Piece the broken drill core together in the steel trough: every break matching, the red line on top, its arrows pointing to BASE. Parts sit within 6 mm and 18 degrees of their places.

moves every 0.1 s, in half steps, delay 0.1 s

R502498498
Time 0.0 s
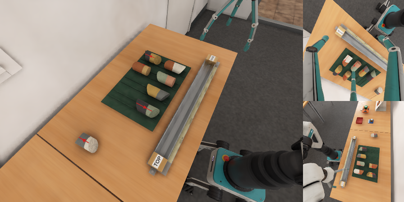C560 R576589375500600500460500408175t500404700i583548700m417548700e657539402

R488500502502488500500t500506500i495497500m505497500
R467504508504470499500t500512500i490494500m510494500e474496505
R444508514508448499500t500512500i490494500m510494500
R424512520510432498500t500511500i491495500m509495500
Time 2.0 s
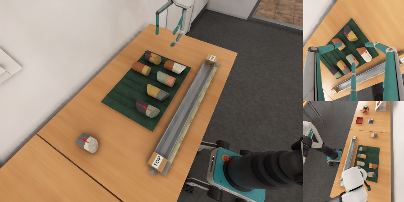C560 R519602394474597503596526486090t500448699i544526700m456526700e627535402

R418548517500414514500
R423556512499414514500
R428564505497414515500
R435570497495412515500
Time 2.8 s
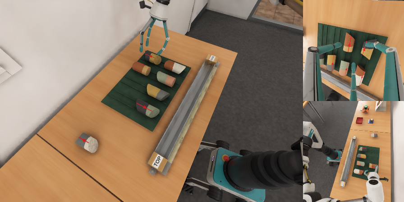C560 R497621393472592473567539563090t500448699i545526700m456526700e608550400

R483546483495454507500
hold
R499510492498488502500
R501502494
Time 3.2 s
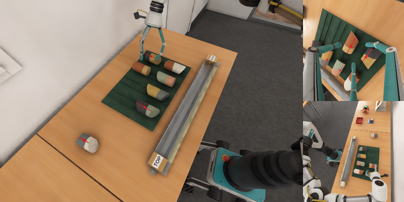C560 R494628391477590464549543576090t500448699i545526700m456526700e600557398

R501498496
hold
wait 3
R501494496
hold
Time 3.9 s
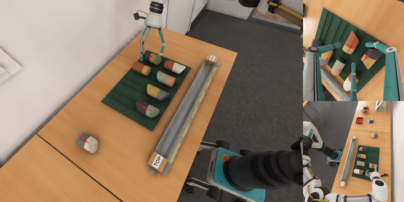C560 R494628390477590463548543577090t500448699i545526700m456526700e599558398

R503494495
hold
hold
hold
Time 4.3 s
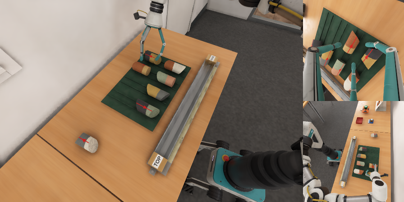C560 R495628390477590463548543577090t500448699i545526700m456526700e599557398

R496516489e489506496
R491538481
R485562472502498500500
R482572469
R485566472
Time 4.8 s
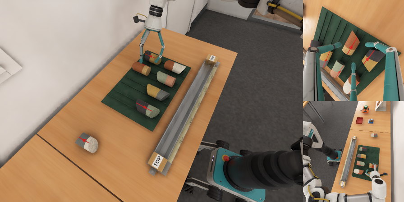C560 R493632388477590463548543577090t500448699i545526700m456526700e598558397

R488550478
R493530483
hold
hold
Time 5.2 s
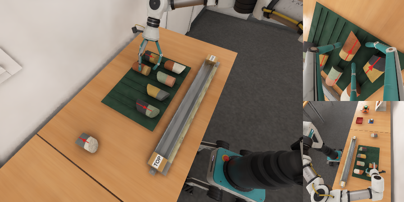C560 R491641385478590464547543577090t500448699i545526700m456526700e595562396

hold
R502498498
hold
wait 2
Rt500520500i481489500m519489500
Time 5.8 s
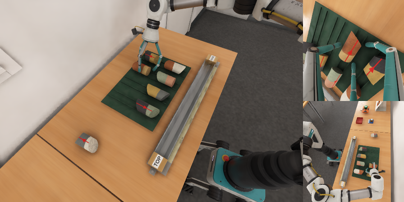C560 R491642385478590464547543577090t500448699i545526700m456526700e595563396

Ri479488499m521488499
Rt500527496i478487497m522487497
Rt500527494i479487495m521487495
Ri479483493m521483493
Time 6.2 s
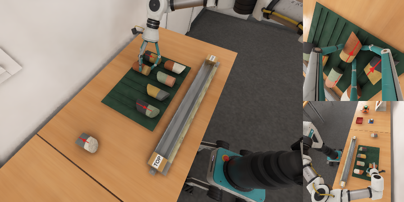C560 R491642384477590463547543577056t500460700i526519699m474519699e595563396

Rt500525495i482479493m518480493
Ri491481495m509481495
Rt500527495i496483497m505483497
Ri498484498m502484498
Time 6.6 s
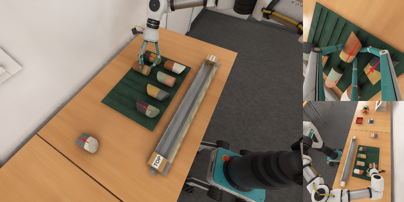C560 R491642385477590463547543577047t500459700i519517698m482517698e595563396

Ri500485498m501485498
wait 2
R502480498
R504456497502502500500
R505420491504510499500
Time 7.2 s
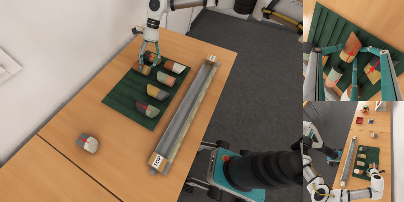C560 R491642385478590464547543577048t500460700i520517698m481517698e595563396

R506390479506518497500
R513390449507530495500e528430509
R518412418509540492500
R528442381512550490500
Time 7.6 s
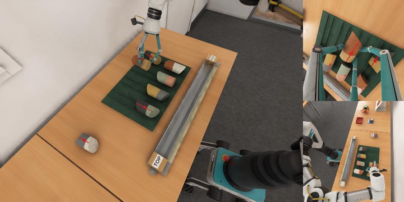C560 R492628382476592469555540573048t500460700i520517698m481517698e598556397

R533466352512556488500
R537482333511562484500
R538490325511564484500e462428468
R538494323511566482500e439424452
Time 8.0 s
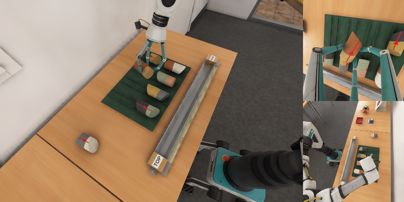C560 R496623361475595482577531556048t500460700i520517698m481517698e601545397

R538494325509566480500e422422437
R538496327507568481500e410430427
R538496327504568479500
R537496329504568479500
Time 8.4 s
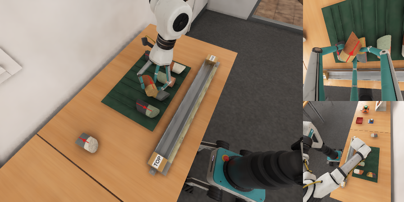C560 R502623336480598494594520528048t500460700i520517698m481517698e590533388

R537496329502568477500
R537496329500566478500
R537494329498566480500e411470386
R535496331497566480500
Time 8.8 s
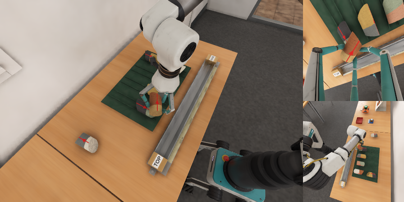C560 R508623311491600501599509494048t500460700i520517698m481517698e575525373

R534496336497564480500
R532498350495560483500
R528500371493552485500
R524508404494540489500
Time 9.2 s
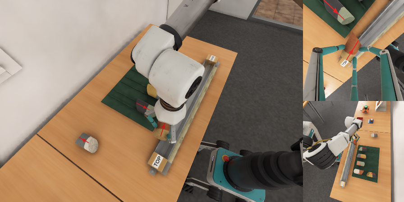C560 R513623287501600500592499462029t500478697i520507697m481507697e563522356

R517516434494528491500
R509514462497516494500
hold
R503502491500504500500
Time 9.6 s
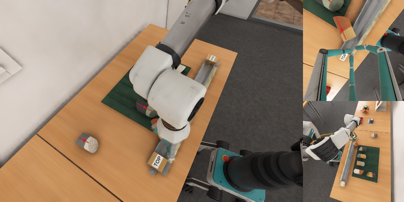C560 R516625276506600497586493449020t500487694i519502696m482502696e559523349

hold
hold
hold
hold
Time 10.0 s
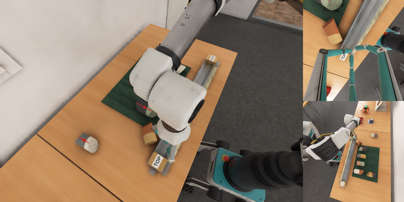C560 R516625276506600497585494448020t500487694i519502696m482502696e558523348

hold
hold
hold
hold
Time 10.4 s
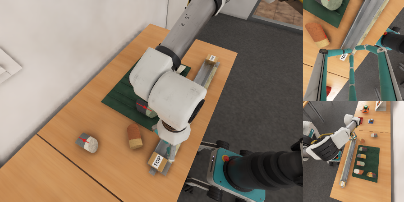C560 R516625276506600497585494448020t500487694i519502696m482502696e558523348

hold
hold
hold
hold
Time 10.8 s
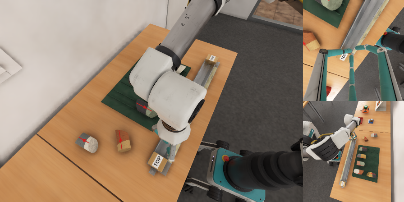C560 R516625276506600497585494448020t500487694i519502696m482502696e558523348

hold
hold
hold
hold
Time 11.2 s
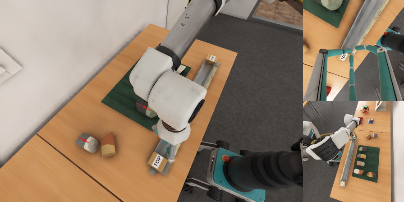C560 R516625276506600497585494448020t500487694i519502696m482502696e558523348

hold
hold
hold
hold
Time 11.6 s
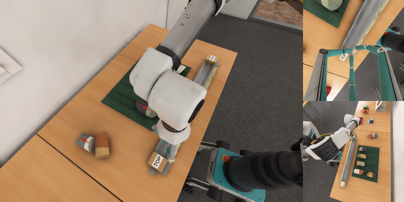C560 R516625276506600497585494448020t500487694i519502696m482502696e558523348

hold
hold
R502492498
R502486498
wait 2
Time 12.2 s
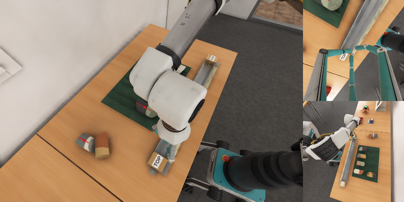C560 R516625276506600497585494448020t500487694i519502696m482502696e558523348

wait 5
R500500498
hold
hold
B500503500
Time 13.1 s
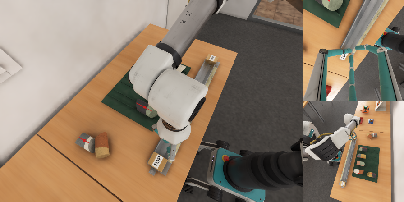C560 R516624276506600497585494448020t500487694i519502696m482502696e559522348

B502513500
B504528500
B506543500
B507554500
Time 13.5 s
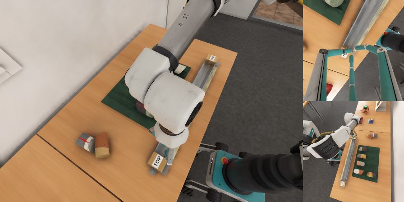C560 R513624272505600496585493448020t500487694i519502696m482502696e556523344

B508561499
B509563499
B509561500
B508555500
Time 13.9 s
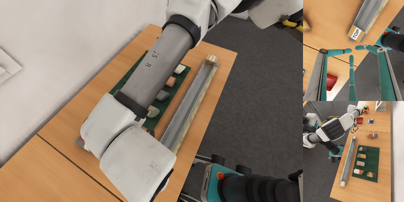C560 R499624248506600498585494447020t500487694i519502696m482502696e543523322

B506546500
B505534500
B503520500
hold
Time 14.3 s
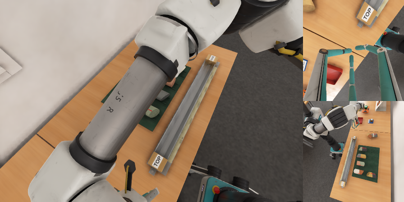C560 R489624232506600498585494447020t500487694i519502696m482502696e533522307

hold
hold
hold
hold
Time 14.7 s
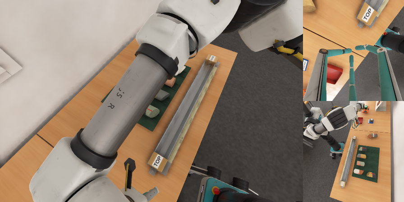C560 R490624234506600497585494447020t500487694i519502696m482502696e533522307

hold
hold
hold
hold
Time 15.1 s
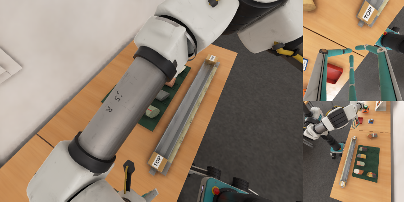C560 R489624233506600497585494447020t500487694i519502696m482502696e532522305

hold
Rt500473506i516518504m483518504
Ri519520504m481519504
Rt500474504i518518503m482517503
Rt500483499i510508500m490508500
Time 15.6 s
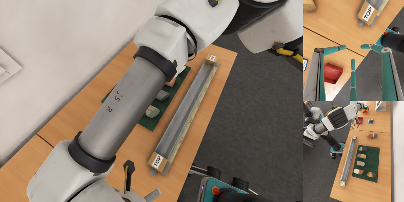C560 R489624233506600497585494447064t500462700i534519700m467518700e532522305

Rt500489499
Ri502501500m497502500
Rt500498500
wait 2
R491500516503490506500
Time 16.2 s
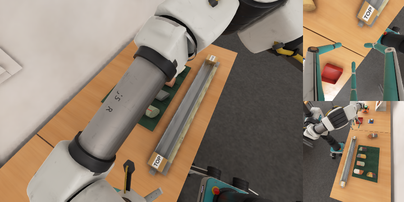C560 R489624233506600497585494447084t500449699i541524700m460523700e532522305

R481500540506480513500
R462502574512464524500
R449502602514450532500
R439504625515440540500
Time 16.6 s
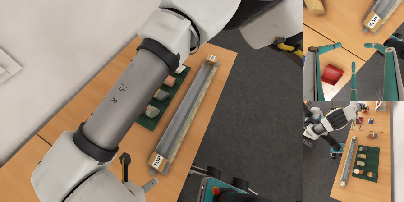C560 R485625240499600501590501457084t500448699i541524700m459523700e534522307

R433504640514434544500
R431506646510432547500e579514614
R433506646506432548500e591528624
R437508635502436546500
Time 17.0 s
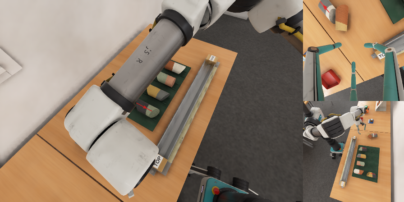C560 R473625261476597502596524490084t500448699i541524700m459523700e542521321

R442508622499444541500
R454510594498456533500
R465512565498468525500
R478508536
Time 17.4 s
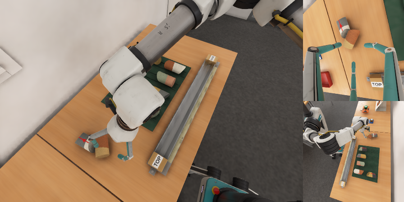C560 R463627278457590492589543516084t500448699i541524700m459523700e556529338

hold
hold
R500500498
hold
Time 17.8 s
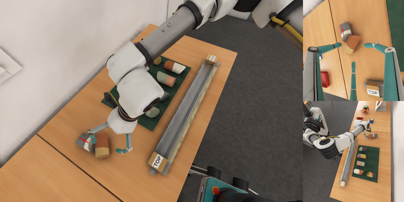C560 R461627281454588489585548521084t500448699i541524700m459523700e559532342

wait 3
R501498496
hold
hold
R493510493
R484526493502498498500
R472548491
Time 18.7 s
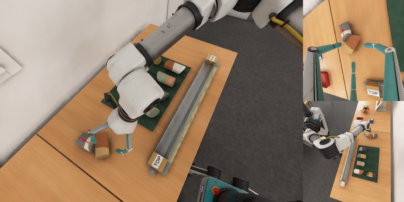C560 R461628281454588489585548521084t500448699i541524700m459523700e559533342

R464562490501498496500
R464566490
R468560489e460536479
R476546492
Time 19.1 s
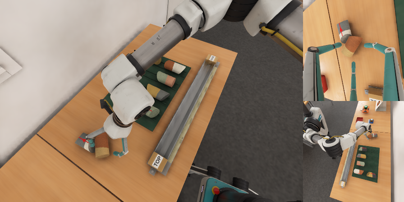C560 R456636280456589489586546522084t500448699i541524700m459523700e553538339

R482534493
R489520496
hold
hold
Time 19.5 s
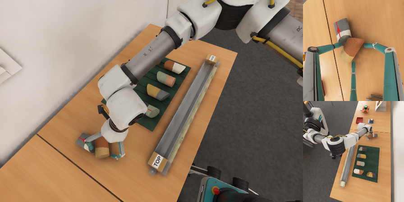C560 R453643279456589489586546522084t500448699i541524700m459523700e549541337

hold
hold
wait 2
Rt500519500i483490500m517490500
Rt500519501i480489499m520489499
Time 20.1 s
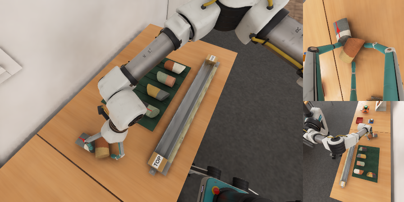C560 R453643279456589489586546522084t500448699i541524700m459523700e549541337

Rt500527496i481489498m519489498
Rt500527495i481487496m520487496
Ri481483494m519483494
Ri483480493m517480493
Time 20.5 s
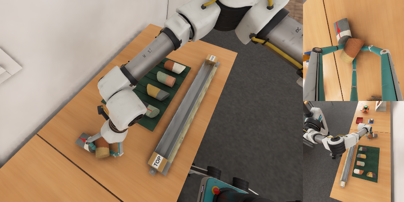C560 R452643279455589489586546522054t500461700i524519700m476519700e549541337

Ri490481495m509481495
Ri494483496m506483496
Rt500526495i496484497m503484497
hold
hold
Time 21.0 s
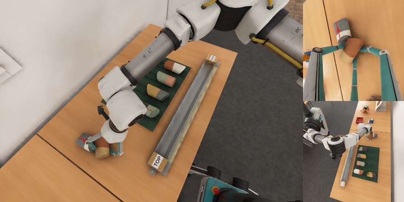C560 R452643279455589489586546522049t500460700i520517699m480517699e549541337

R502478498
R502456498502500498500
R500418500501496494500
R501388506502490489500
R507382527505482485500
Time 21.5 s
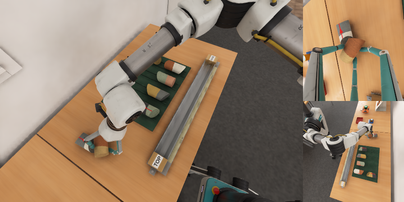C560 R453637280457590489587544523049t500460700i520518699m480518699e550539337

R514396554507476481500
R525428593510470474500
R533456626511466470500e527508524
R538476648514464467500
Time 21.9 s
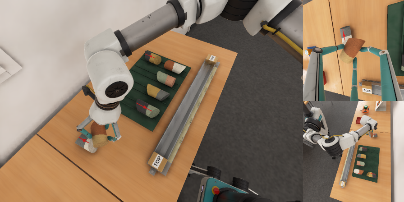C560 R455623289468594488587534535049t500460700i520518699m480518699e554536339

R540486657516462467500
R542490659519460468500
R543494663521460468500
R545494663523460470500
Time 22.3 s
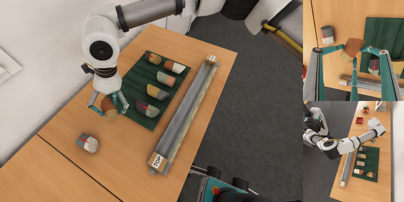C560 R462622313487599492583515554049t500460700i520518699m480518699e557537342

R545494661525460469500
R546492658527460471500e486498490
R544494657530462472500e484498489
R542502645528464477500e489504494
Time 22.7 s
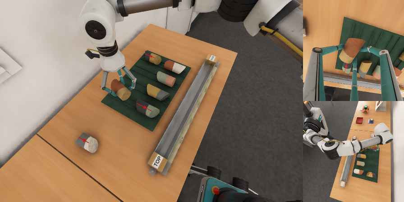C560 R470622338504600503570495571049t500460700i520518699m480517699e556538342

R539516629527468479500e487510494
R531544596523472484500
R522570565520478486500
R512578534515484491500
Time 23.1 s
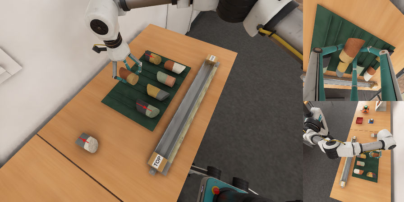C560 R476626359512598517556479580049t500460700i520517699m480517699e556539342

R507570515
R505552503
R502536500
R502520498
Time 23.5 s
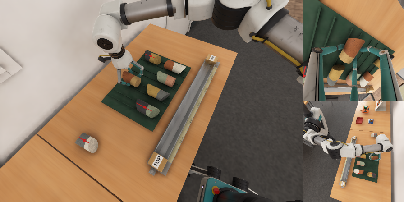C560 R477637362514596523551473582049t500460700i520517699m480517699e554543341

hold
hold
hold
Rt500490500i512507500m488507500
Rt500477499i518511500m482511500
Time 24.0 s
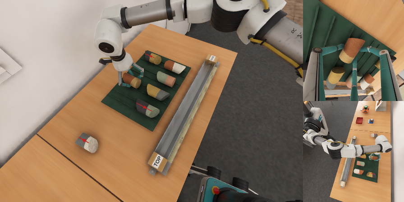C560 R477639362514596523551473582049t500460700i520517699m480517699e553545341

Rt500475499i520511501m480511501
R504498497t500484499i519510500m481510500
R502500498t500504500i507500500m493500500
Rt500511500i501496500m499496500
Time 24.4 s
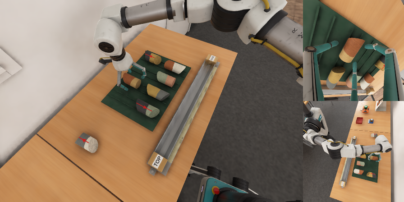C560 R477639362514596523551473582096t500436699i540529700m460529699e553545341

Rt500511500i496494500m504494500
hold
hold
Rt500501500
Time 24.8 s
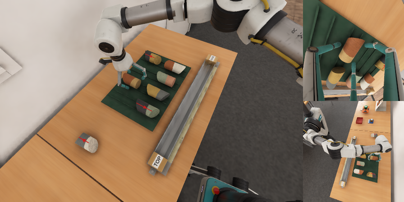C560 R477639362514596523551473582086t500447699i541524699m459524699e553545341

hold
hold
R505500503483500509500
R510502508467500520500
R513502514452500529500
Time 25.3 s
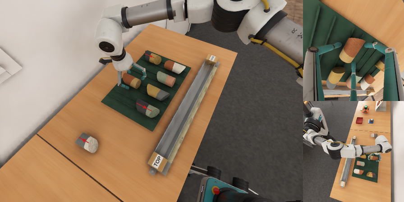C560 R477640362513597520551476582085t500448699i541524699m459524699e554545342

R515504516447500534500
R511504514445502536500
R511506514444502536500
R511506514444502536500
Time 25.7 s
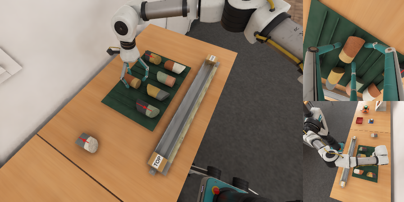C560 R477641363496600493553508584085t500448699i541524699m459524699e566551351

R508508513447502536500
R508506511460502527500
R505502505
hold
